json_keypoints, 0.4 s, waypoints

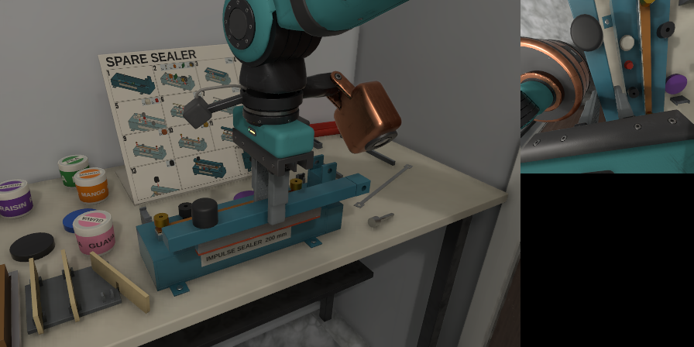R 460 182 108, 0 0 -100, 97 23 0, 26. Camera 33 313 379, 86 -24 -45, -27 -96 0
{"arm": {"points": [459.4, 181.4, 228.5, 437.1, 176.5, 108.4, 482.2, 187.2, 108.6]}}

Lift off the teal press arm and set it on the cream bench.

{"arm": {"points": [458.4, 181.6, 181.1, 448.7, 179.7, 61.0, 468.2, 184.3, 61.1]}}
